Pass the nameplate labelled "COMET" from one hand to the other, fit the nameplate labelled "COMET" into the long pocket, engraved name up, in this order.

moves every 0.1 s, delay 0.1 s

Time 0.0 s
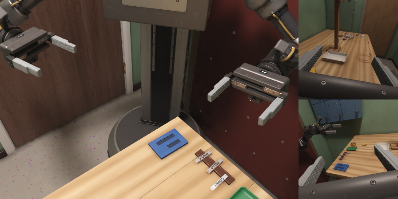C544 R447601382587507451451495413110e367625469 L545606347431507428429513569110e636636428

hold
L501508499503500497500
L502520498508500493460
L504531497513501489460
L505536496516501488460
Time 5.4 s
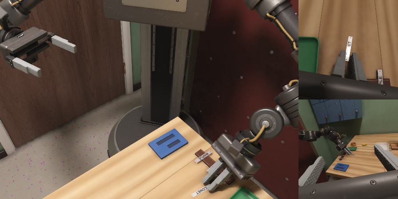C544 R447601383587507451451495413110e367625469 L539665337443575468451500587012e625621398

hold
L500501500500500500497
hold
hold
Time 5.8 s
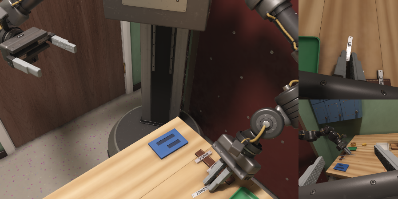C544 R447601382587507451451495413110e367625469 L539665337442575468451500587009e625621398

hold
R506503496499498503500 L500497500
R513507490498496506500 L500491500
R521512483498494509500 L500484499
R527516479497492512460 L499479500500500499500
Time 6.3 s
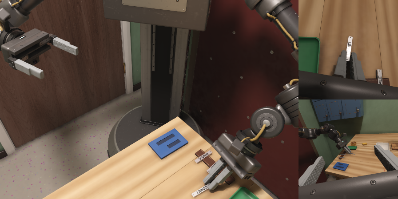C544 R449602381588509453454492412110e368624465 L539664337443575468451500587009e625621398

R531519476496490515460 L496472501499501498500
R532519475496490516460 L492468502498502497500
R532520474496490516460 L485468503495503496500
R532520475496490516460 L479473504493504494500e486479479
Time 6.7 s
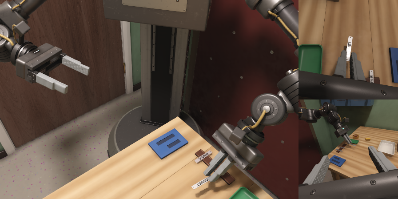C544 R461609372590524463468480407079e374620447 L537654337444576467452502588009e624616394

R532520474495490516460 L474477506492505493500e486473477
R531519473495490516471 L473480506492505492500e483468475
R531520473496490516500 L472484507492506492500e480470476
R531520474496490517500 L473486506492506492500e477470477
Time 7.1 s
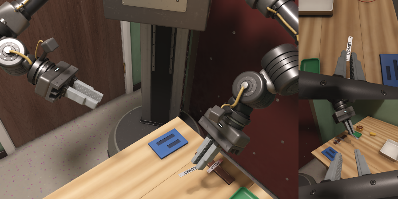C544 R473617361588540474487469406022e385612429 L528644339449577462458516589009e619606385

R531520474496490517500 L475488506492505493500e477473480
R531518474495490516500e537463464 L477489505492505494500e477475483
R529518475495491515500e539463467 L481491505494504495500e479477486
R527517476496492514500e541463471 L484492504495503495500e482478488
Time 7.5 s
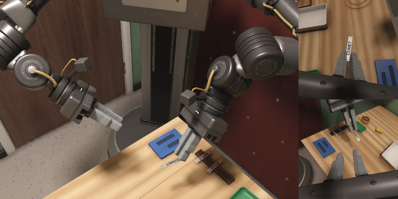C544 R486625351580558484508463407021e400600413 L518639341453578457467529590009e610595377

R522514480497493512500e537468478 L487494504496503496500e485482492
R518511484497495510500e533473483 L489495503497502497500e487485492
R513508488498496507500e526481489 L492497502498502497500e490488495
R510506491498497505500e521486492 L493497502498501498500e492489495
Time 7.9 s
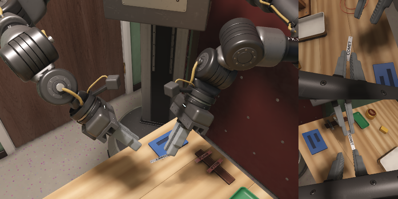C544 R495630343572569488523461411021e415587403 L513637342456577455472536589009e603588373

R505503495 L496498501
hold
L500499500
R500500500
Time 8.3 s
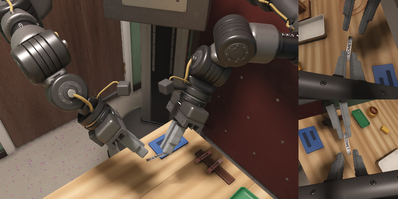C544 R498633340568573489528461412021e420583401 L511636343457577454474538589009e601585372

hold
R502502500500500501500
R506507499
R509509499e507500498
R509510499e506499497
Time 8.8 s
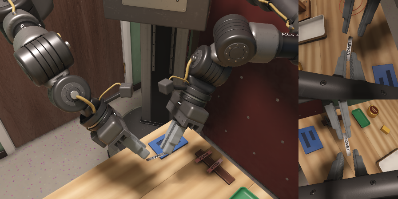C544 R500634340567573489529461412021e422583401 L511636343457577454474538589009e601585372

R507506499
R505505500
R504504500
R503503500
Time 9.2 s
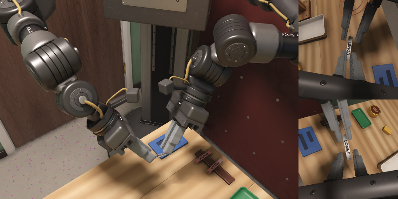C544 R502637340567573489529461412021e424583401 L511636343457577454474538589009e601585372

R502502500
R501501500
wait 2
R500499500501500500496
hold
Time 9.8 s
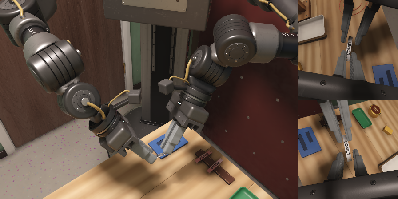C544 R503638339567573489529461412021e425584400 L511636343457577454474538589009e601585372

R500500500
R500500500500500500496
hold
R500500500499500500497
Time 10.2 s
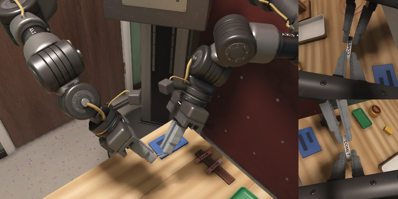C544 R503638339567573490529462412013e425584400 L511636343457577454474538589009e601585372

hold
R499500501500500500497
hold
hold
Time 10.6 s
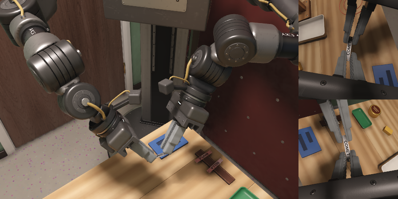C544 R503638339567573489529461412009e425584400 L511636343457577454474538589009e601585372

R500500500
hold
hold
L500500500499500500513
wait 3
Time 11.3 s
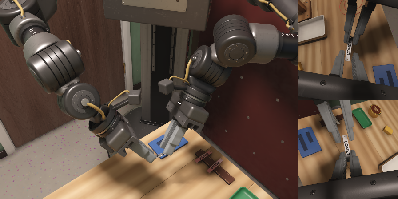C544 R503638339567573490528461412009e425584400 L511636343457577453474539588017e601585372

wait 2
L503496503
R500500501500499500500 L508493506
R502503509502498503500 L514488509e514484503
R505507519505496506500 L519487510500500500538e519479505
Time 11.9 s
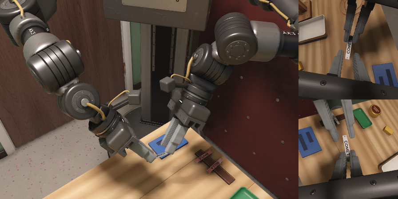C544 R503638339567573490529461412009e425584400 L511635343457577453474539588022e602584372

R509512531507493509500 L526489508e525483510
R510516539509491511500 L530493504e531492512
R511517543511489513500e522483496 L530498500
R510519544511489513500e524480494 L527501497
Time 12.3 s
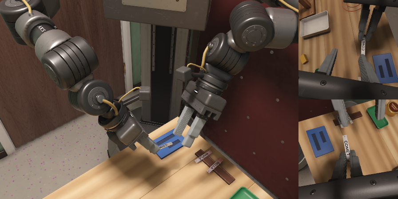C544 R506642350559580502540472412009e429582399 L521631347457577453474539588055e612578375

R510520542511490513500e528483496 L523502496
R509522539510491512500e529491496 L519502496
R506525529507493509500e524501498 L514504497
R503523518505495506500 L512501496
